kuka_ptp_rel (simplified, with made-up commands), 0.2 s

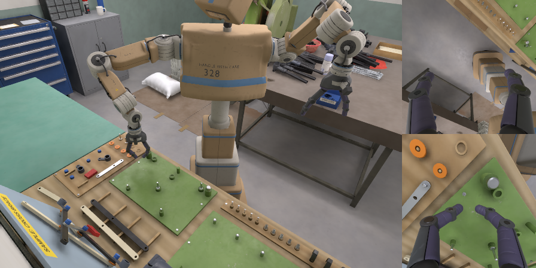R joints 77 68 -111 113 -59 -17 35, 269 -407 59, 1 2 -100, -10 99 2, 21, tips 0 -19 146, 0 19 146. L joints 142 15 -146 72 -74 58 -140, 445 308 434, 0 0 -100, 0 -100 0, 126, tips 0 75 146, 0 -74 147. Torso joints 599. Base. Camera 1176 -151 900, -79 3 -61, 2 100 3

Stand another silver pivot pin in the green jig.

R: PTP_REL {A1 -1.97, A2 8.54, A3 -0.89, A4 4.30, A5 2.25, A6 -2.21, A7 -5.46}
R: GRIP(21.7)
L: PTP_REL {A1 -0.06, A2 -0.05, A3 -0.07, A4 -0.11, A5 0.03, A6 0.06, A7 -0.06}
